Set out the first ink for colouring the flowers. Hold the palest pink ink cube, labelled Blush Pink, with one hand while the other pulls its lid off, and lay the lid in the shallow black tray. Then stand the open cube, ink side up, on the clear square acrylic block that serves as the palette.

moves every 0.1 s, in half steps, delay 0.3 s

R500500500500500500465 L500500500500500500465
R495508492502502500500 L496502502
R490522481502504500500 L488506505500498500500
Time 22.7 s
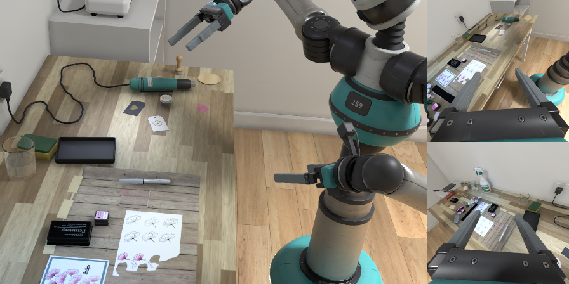C534 R488651580433546442449527581080e552637676 L554679497449555566582509556080e640678478

R483540465506508497500 L479514508500498498500
R475554452508512495500 L471520511502496498500
R468566441510514495500 L463522513502494498500
R468570437510514497500 L457528518502494496500
R468570437510516497500 L451530519500494496500
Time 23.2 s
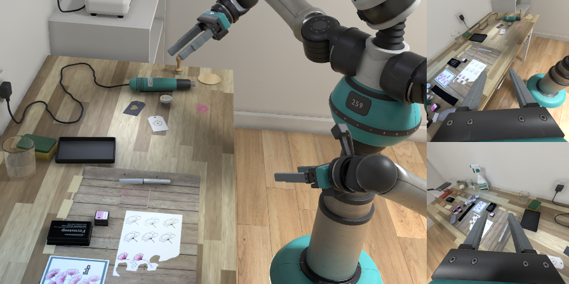C534 R484659573431550448454525585045e538641670 L550682498448555566582508557045e638680479

R468570435510516495500 L450530519500492498500
R470572434512514495500e446582391 L450530519502492498500
R470572434512514497500e463562399 L450532521502492496500
R468570435510516497500e475556400 L450532521500492496500
R470572436510516495500 L450532521500492498500
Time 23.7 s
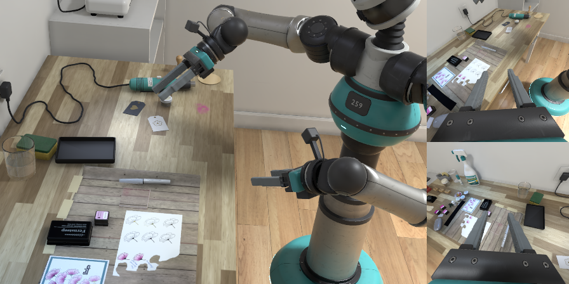C534 R475678556427558463467518593045e515665642 L537690503446556563578505562045e629683481

R470572436510514495500 L451530519502492498500
R470570434510514497500 L453530518502494498500
R468570435510514497500 L457526516500494498500
R470572434510514495500 L465522513500494498500
R468574437510514495500 L475516510502496498500
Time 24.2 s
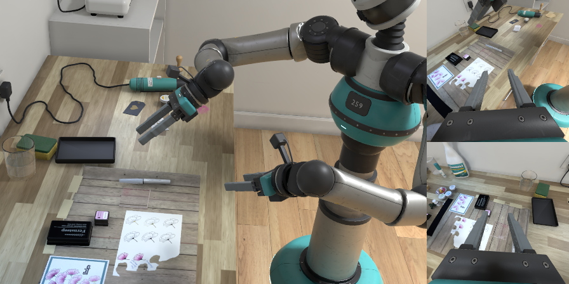C534 R467698538426564479481510598045e511678616 L524698509444557560574502567045e620686485

R466574441510514497500 L482512506
R463574451508510497500 L488506505500498500500
R460572463504508498500
R462564479
R471548491
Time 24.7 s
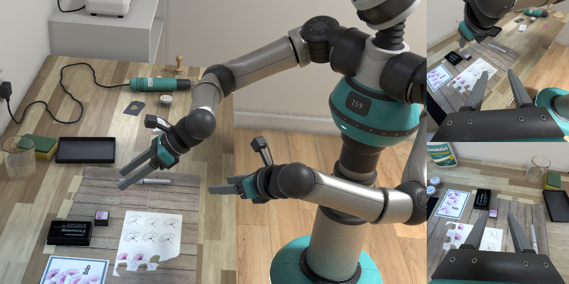C534 R458718522427568496494500600045e516683591 L517702511443557559572500570045e615687488

R482528500
hold
R496502500
hold
hold
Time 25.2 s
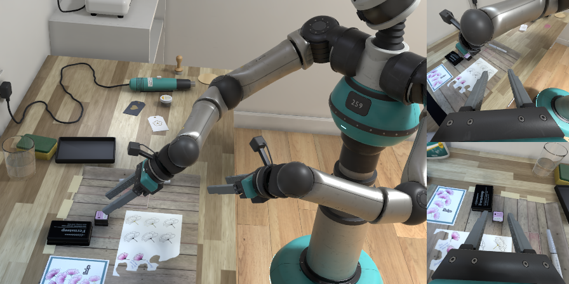C534 R452728519427568497496500600045e519684584 L517702511443557559571500570045e615687488

R498508500
R492520501
R488532501
R486536501
R488534501
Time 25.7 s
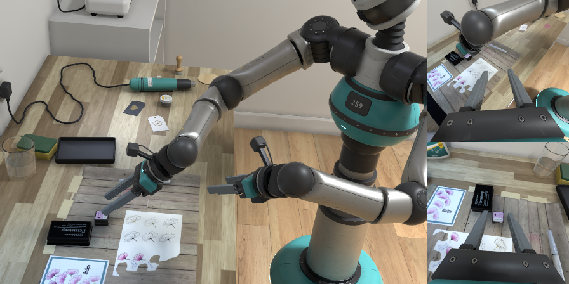C534 R451730519427568497496500600045e520685584 L517702511443557559571500570045e615687488

R488528503
R492520501
hold
hold
R500500500500500500460
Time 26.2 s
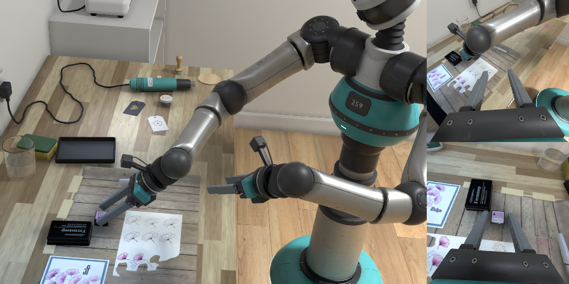C534 R448738520427568497496500600045e522686581 L517702511443557559571500570045e615687488

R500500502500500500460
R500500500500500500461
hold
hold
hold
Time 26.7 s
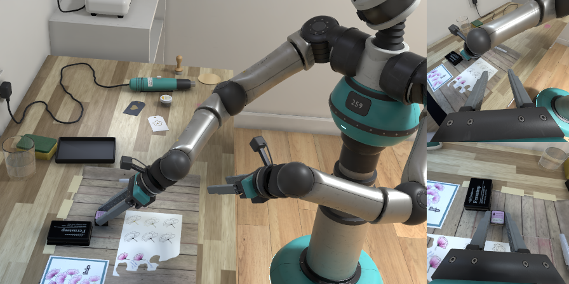C534 R448739520427568497496500600032e522686581 L517702511443557559571500570045e615687488

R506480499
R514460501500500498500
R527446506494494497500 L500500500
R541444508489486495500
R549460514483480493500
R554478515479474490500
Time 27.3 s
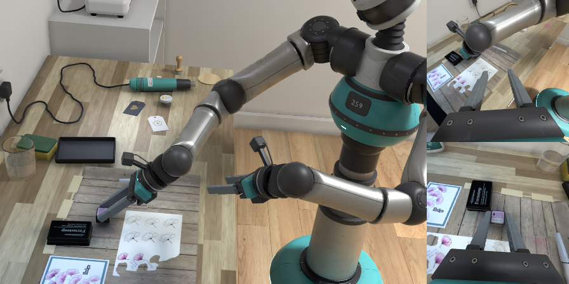C534 R450733520427569496495501600032e519685586 L517702511443557559572500570045e615687488

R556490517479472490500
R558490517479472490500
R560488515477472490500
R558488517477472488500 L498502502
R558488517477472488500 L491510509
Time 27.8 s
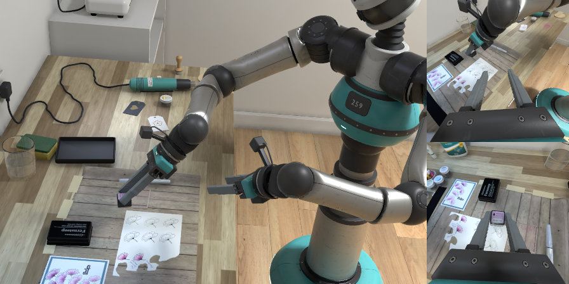C534 R464725523436570470475519595033e515687611 L517702511443557559572500570045e615687488

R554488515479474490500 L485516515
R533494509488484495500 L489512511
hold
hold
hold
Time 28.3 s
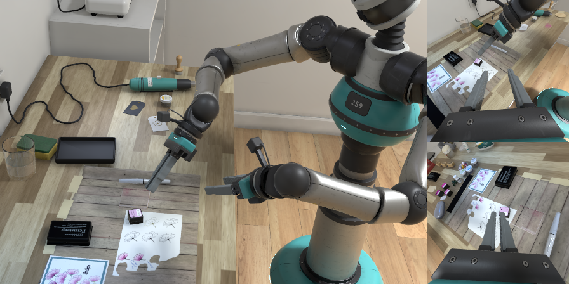C534 R478721528452566442456539581000e516684630 L515704514443557559572500570045e614688489

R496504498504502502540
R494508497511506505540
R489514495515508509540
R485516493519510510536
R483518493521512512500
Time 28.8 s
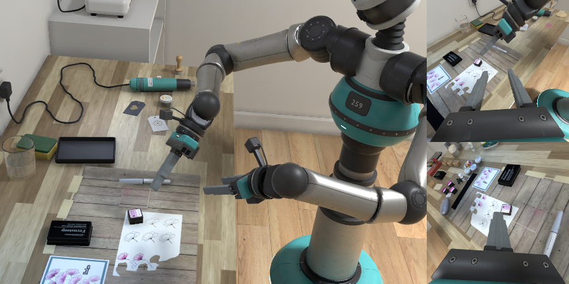C534 R478722527452567443456537582004e516685628 L515705513443557559571500570045e614688489

R483518492521512512500
R483518493521512512500
R483516493521512512500
R485518493521512512500
R485520491519510510500
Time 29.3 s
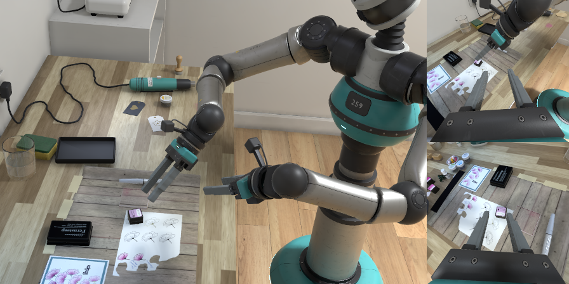C534 R474726526440570461462518591044e516688615 L515705513443557559571500570045e614688489

R483530493511506507500
R481538494504504504500
R484538495
R485530493
R492518499
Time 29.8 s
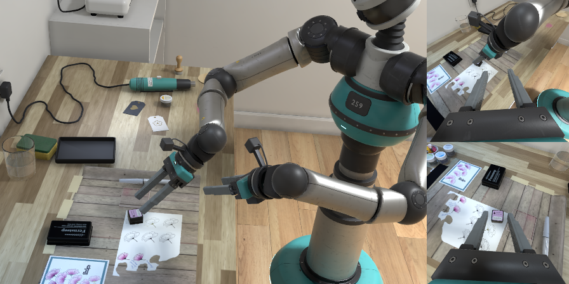C534 R470733524431569477469501595044e517691604 L515705513443557559571500570045e614688489

R498506500
hold
R500498500500500500460
R500500500500500500460
R500500500500500500460
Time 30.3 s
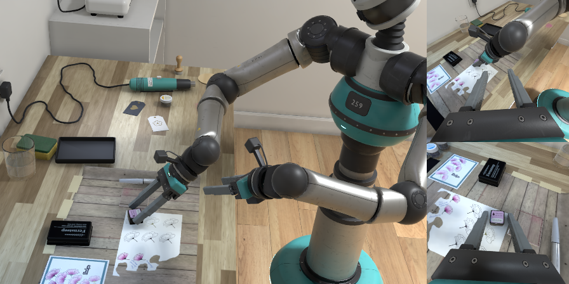C534 R467738523431569478470500595044e518692603 L515705513443557559571500570045e614688489

hold
hold
hold
hold
hold
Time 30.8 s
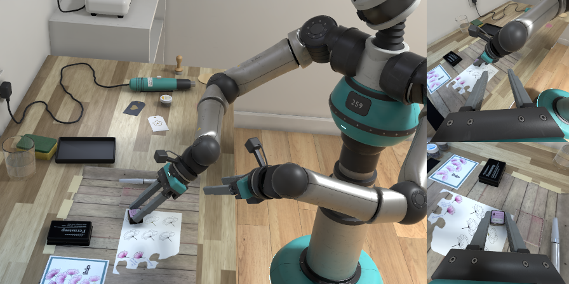C534 R467738523431569478470500595032e518692603 L515705513443557559572500570045e614688489

hold
hold
hold
hold
hold
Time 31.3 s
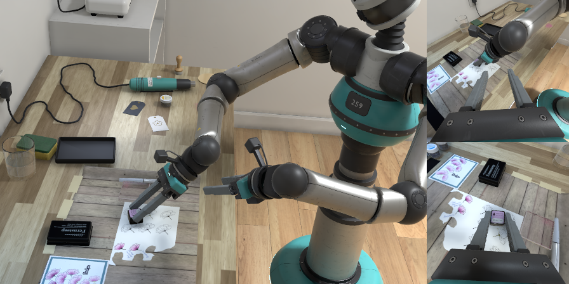C534 R467738523431569478470500595032e518692603 L515705513443557559572500570045e614688489

R504482502
R510462503
R521444506494494497500
R529442511489490493500
R535458513483484490500
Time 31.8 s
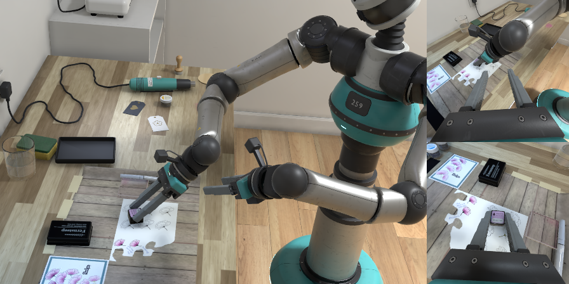C534 R468736523431569478470500595032e518691604 L515705513443557559572500570045e614688489

R537476513479482486500
R535484513476480484500
R535486513474478484500 L498502502
R537486513474478484500 L493508509
R537486513477478486500 L484516518
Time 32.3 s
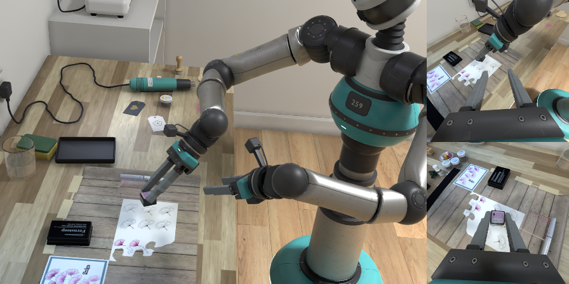C534 R477725526441570460459517590032e515687620 L515705513443557559572500570045e614688489

R537484513477478486500 L473526529
R539486514476480484500 L465534535
R537484515476480484500 L463538540
R533486513479482486500 L463536538
R525488510483486490500 L473528529
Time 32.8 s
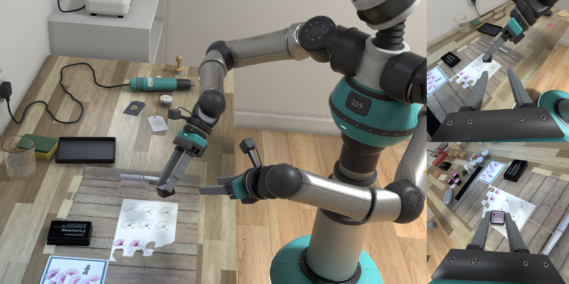C534 R487721530461565435446542573032e517680638 L510709518443557559572500570045e609690493

R517492507489490493500 L482516518
R508496503494494497500 L491508507
L496502504
L500500500
hold
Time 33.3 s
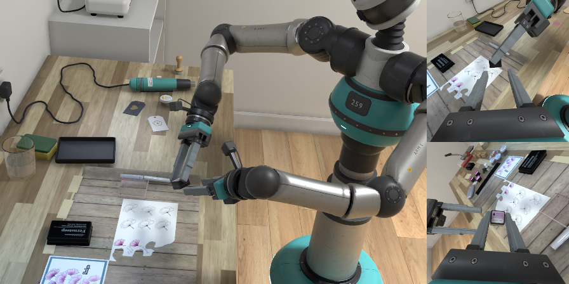C534 R493717533476557421442557558032e519674646 L503716526443557559572500570045e604691498

hold
hold
L491508507
L481518514
L474522522498500500500
L474522524
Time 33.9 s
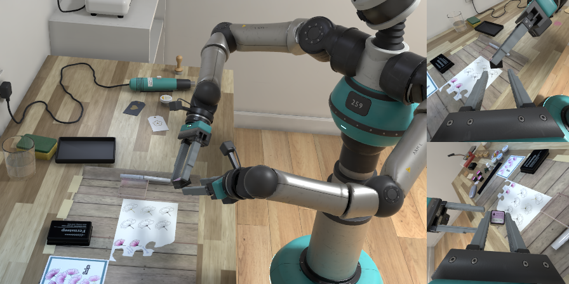C534 R493717533477556421442558558032e519674646 L503716526443557559571500570045e603692499

L476520522
L480516518500498500500
L489510509
hold
hold
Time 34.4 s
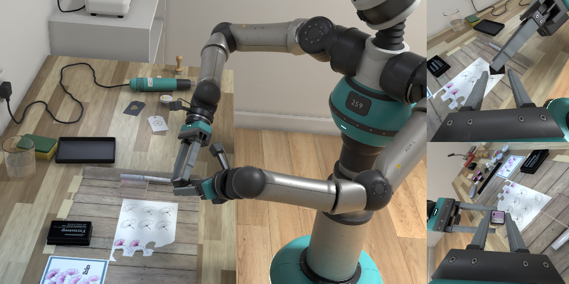C534 R493717533477556421442558558032e519674646 L496722531443558558571500570045e597692504

L500500500500500500460
L500500500500500500460
L500500500500500500460
L500500500500500500464
hold
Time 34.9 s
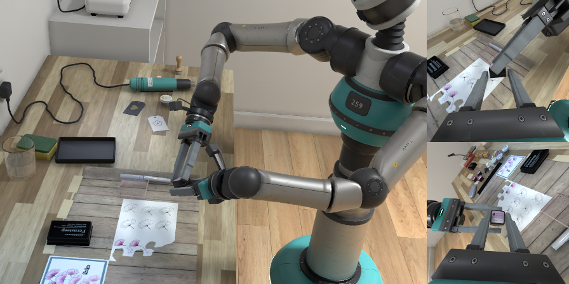C534 R493717533477556421442558558032e519674646 L495723532442558558571500570036e597692505

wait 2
R498494502
R495488507
R491480511
R489478513
R487474513
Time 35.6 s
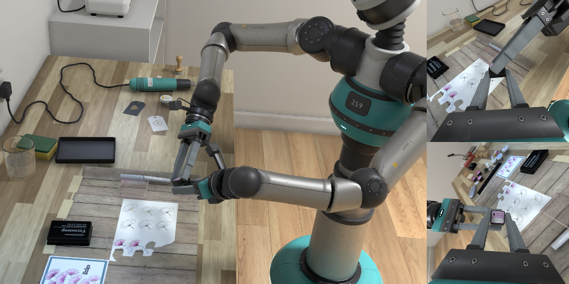C534 R493716533477556421442558558032e519673647 L495723532442558558571500570032e597692505

R487472513
R493482507
hold
hold
hold
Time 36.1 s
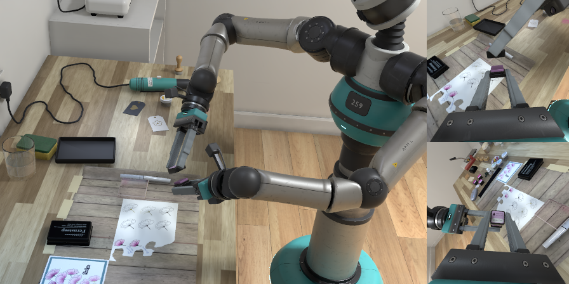C534 R490710536477556421442558558032e520668649 L495723532442558558571500570032e597692505

R487492513502502502500
R470486527506506503500
R448498545513512507500
R429516561521520510500
R418526570525524514500 L500500500
R416528572526524516500
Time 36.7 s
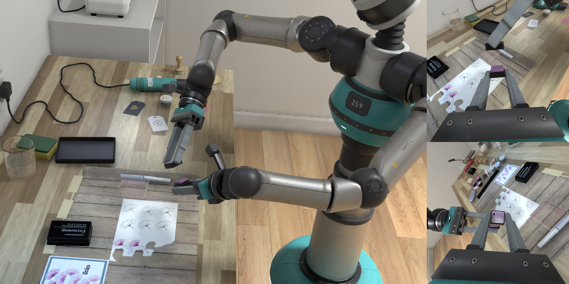C534 R486708540473558423443555561032e520665651 L495723532442558558571500570032e597692505

R414530574525524514500
R415528576525526514500
R416528574526526516500
R416528574526524516500
R416528574525524514500
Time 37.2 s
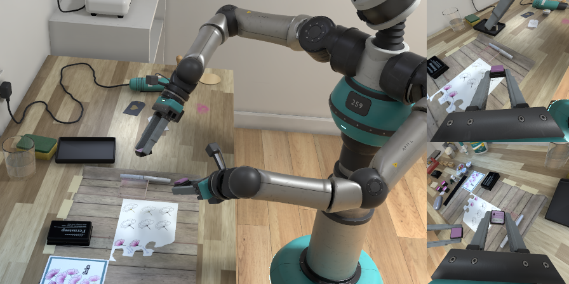C534 R464715559451568446453532582032e521663652 L495723532442558558571500570032e597692505

R418528574525524514500
R424534569521520512500
R429540563515516511500
R450538545509508505500
R470530527
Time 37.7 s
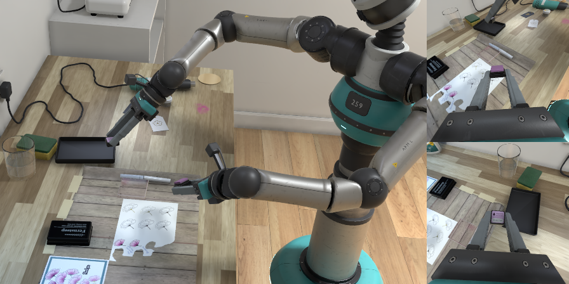C534 R441723579433570475471506595032e519668648 L495723532442558558571500570032e597692505

R487516511
R496506502
hold
hold
R488506501
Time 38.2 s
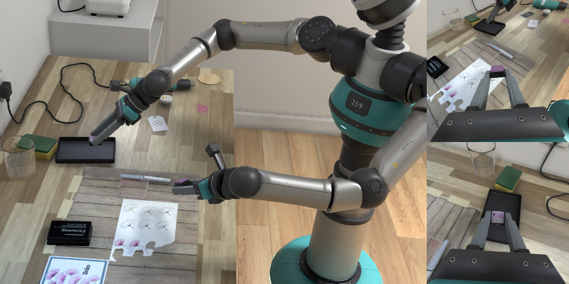C534 R432731588430569482476500597032e519672646 L495723532442558558571500570032e597692505

R476514502
R470520505500502502500
R472520505
R482520504
R490522501
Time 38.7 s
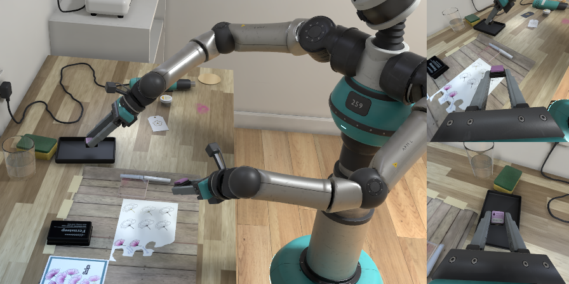C534 R428734589430569483476500597032e518674643 L495723532442558558571500570032e597692505

R496522500
R500518500500500500510
R500510500500500500507
R500504500
hold
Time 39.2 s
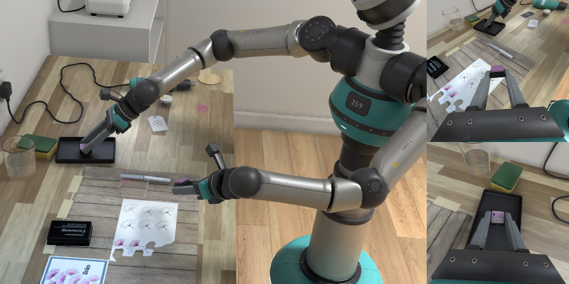C534 R425739589430569483476500597033e517677640 L495723532442558558571500570032e597692505

hold
hold
R500480500500500500509
R502460498
R511438491496496498500
R526432482494494497500
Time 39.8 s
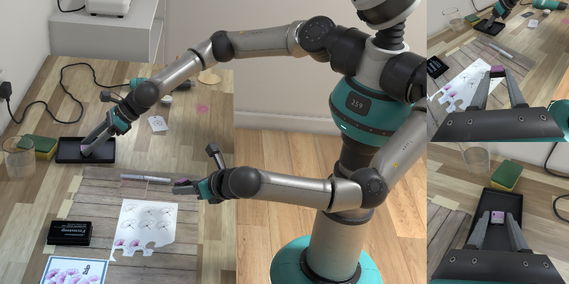C534 R425738589430569483476500597041e517677640 L495723532442558558571500570032e597692505

R553442467489488493500
R576462449483482490500
R585476442479480486500
R589482440479480486500
R591482439479480488500
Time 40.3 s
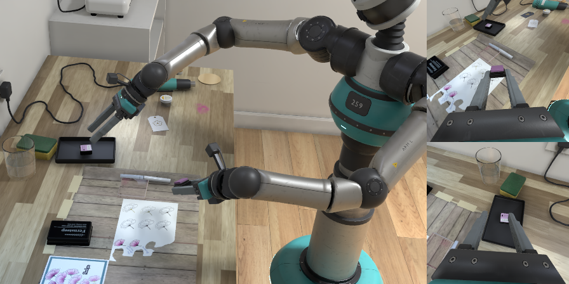C534 R435723582434570471468509594048e519668649 L495723532442558558571500570032e597692505

R591482439481480486500
R589480440481480486500
R589480440479478486500
R591480441479478488500
R591480441479480488500
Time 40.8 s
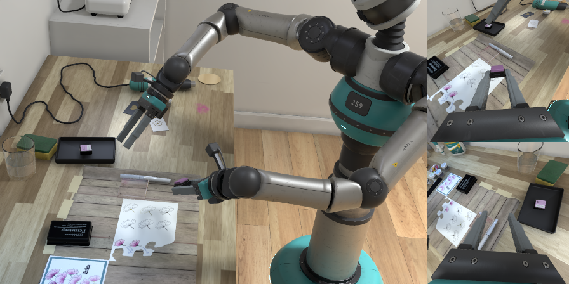C534 R459718566450569448454531584048e522661654 L495723532442558558571500570032e597692505

R591478441479480488500
R587480440481480488500
R581484438483482488500
R569490439485486489500
R544500450489490495500
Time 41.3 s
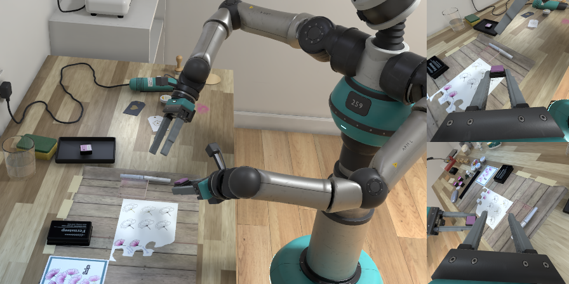C534 R483712550469562427445550566048e523660656 L495723532442558558571500570032e597692505

R519508462496496498500
R504508480
hold
R500500500
hold
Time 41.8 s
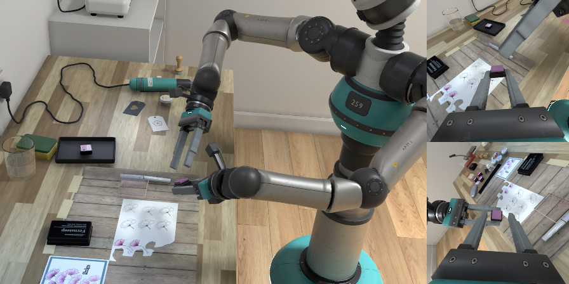C534 R493712538478557421443558558048e520667651 L495723532442558558571500570032e597692505

R500502498
R501508492
R503516486
R502524480
R504526478
R502522480
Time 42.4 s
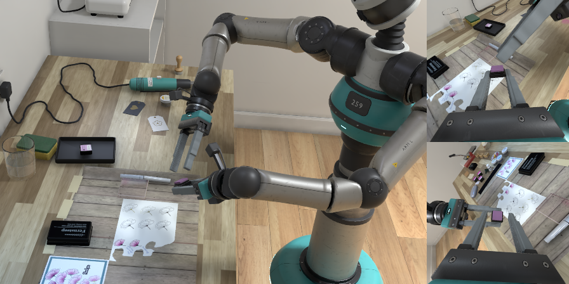C534 R494714536478557421443558558048e520669649 L495723532442558558571500570032e597692505

R503518484
R501510490
hold
hold
R500500502500500500460
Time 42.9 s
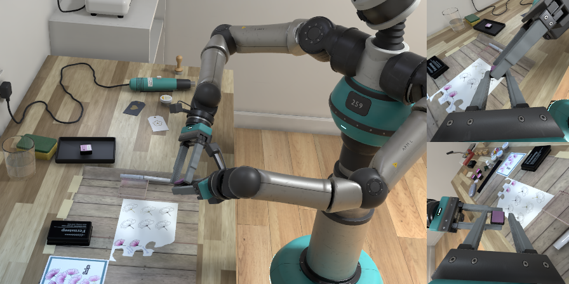C534 R494719531478557421443558558048e519676645 L495723532442558558571500570032e597692505

R500500500500500500460
R500500500500500500460
R500500500500500500461
hold
hold
hold
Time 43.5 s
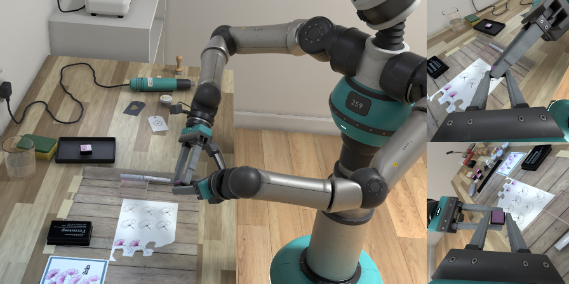C534 R494719531478557421443558558032e519675645 L495723532442558558571500570032e597692505

hold
L500500500500500500516
hold
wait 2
R493494507 L507494493
R482484518 L518482482
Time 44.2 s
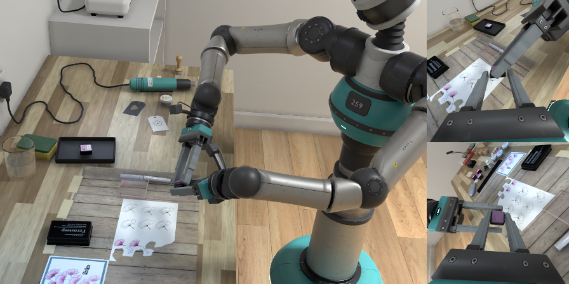C534 R494719531478557421443558558032e519675645 L495723532442558558571500570048e597692505

R470484527505502506500 L531468469
R463494532515504513500 L544456456
R459506532522504518500 L544456456500500500532
R457514530526506522500 L535464465
R457520530526508524500 L520478480e516488478
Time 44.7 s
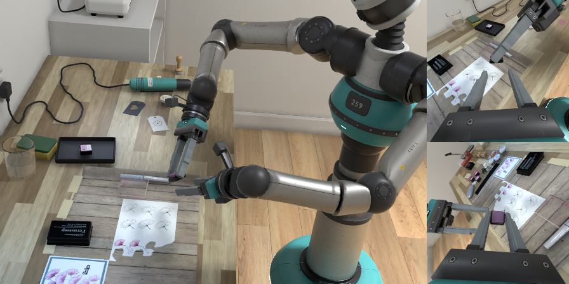C534 R489717537474560424441552562032e519671647 L502717526442558558571501571048e603692499

R458518528526508524500 L509492491
R460518528526508524500
R458516528526508524500
R457520530526506522500
R455528530524506520500
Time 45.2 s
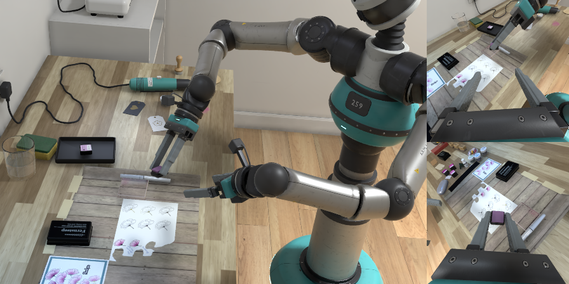C534 R477721545456569442437523575032e518672645 L507711521442558557571501571080e608690494

R456532528517506514500
R468532521
R481522514
R492510505
R498502500
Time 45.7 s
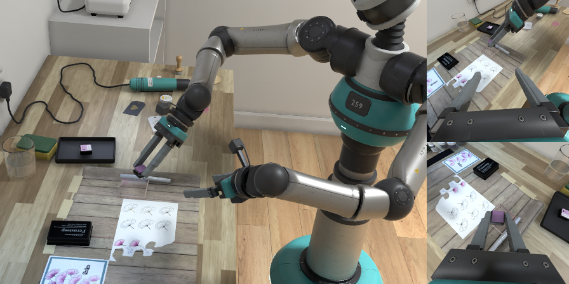C534 R466729552444571457440500580032e518675642 L507711521442558558571501571080e607690494

hold
hold
R493510495
R487520491500498502500
R487526491
R493526495
